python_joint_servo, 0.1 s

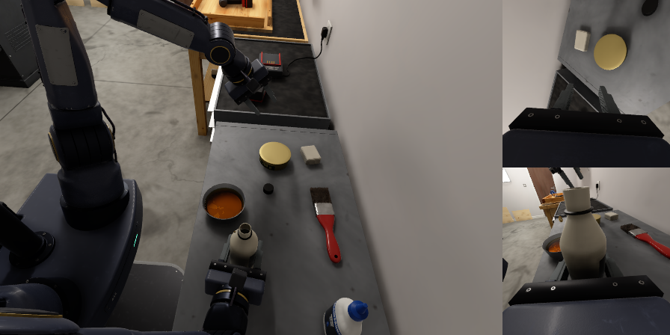R joints -8 46 -12 110 86 63 26, 464 22 63, 14 96 -26, 99 -14 0, 56. L joints -48 10 -67 105 -22 31 107, 492 396 179, 52 23 -82, -75 -33 -57, 48. Torso joints 516. Camera 457 -241 619, 1 66 -75, 100 5 6
right.servo_j([-0.143, 0.807, -0.206, 1.916, 1.506, 1.093, 0.451])
right.gripper.move(0.056)
left.servo_j([-0.836, 0.174, -1.168, 1.836, -0.384, 0.535, 1.874])
left.gripper.move(0.048)
torso.move(0.516)

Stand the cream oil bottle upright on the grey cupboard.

right.servo_j([-0.144, 0.807, -0.205, 1.917, 1.507, 1.093, 0.450])
right.gripper.move(0.080)
left.servo_j([-0.837, 0.174, -1.169, 1.835, -0.384, 0.536, 1.875])
